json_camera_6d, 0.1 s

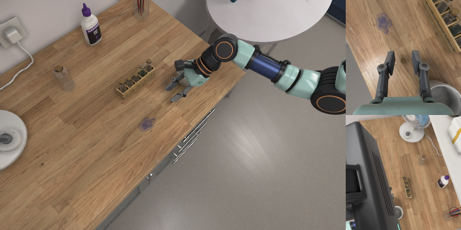R 0 -76 817, -66 51 55, -38 -86 34, 36. Base. Camera 771, 10 -41 -91
{"arm": {"position": [0.000, -0.076, 0.817], "rotation": [-0.646, -0.021, -0.763, -0.378, -0.860, 0.344], "gripper": 0.036}, "base": [0.000, 0.000, 0.000]}

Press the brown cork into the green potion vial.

{"arm": {"position": [-0.001, -0.067, 0.836], "rotation": [-0.646, -0.021, -0.763, -0.378, -0.859, 0.344], "gripper": 0.028}, "base": [0.000, 0.000, 0.000]}
